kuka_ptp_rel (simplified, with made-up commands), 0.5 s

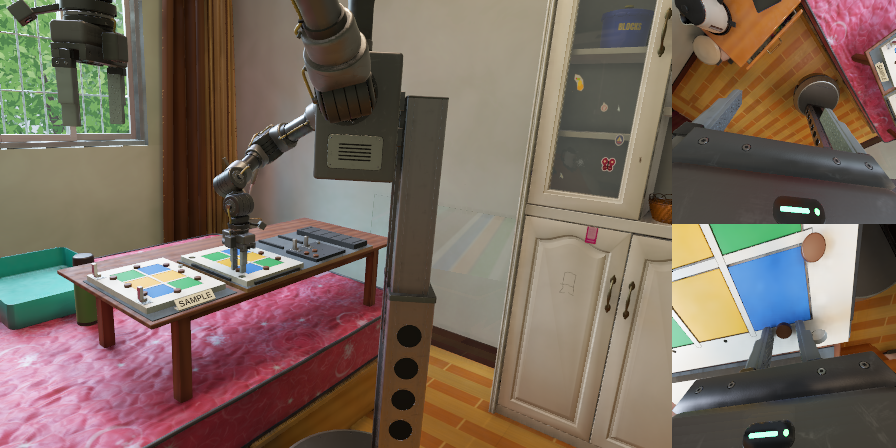R joints 60 35 -101 100 -64 -29 96, 401 -243 825, 0 0 -100, -81 58 0, 32. L joints -16 133 16 105 -72 38 123, 420 507 1311, 0 0 -100, 0 -100 0, 110. Torso joints 888. Base. Camera 45 1178 1337, 3 -97 -24, -100 -4 5

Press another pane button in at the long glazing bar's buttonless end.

R: PTP_REL {A1 1.95, A2 6.83, A3 0.87, A4 10.46, A5 -3.82, A6 -0.75, A7 3.96}
R: GRIP(35.6)
L: PTP_REL {A1 0.09, A2 0.06, A3 0.12, A4 0.21, A5 -0.03, A6 0.01, A7 0.23}
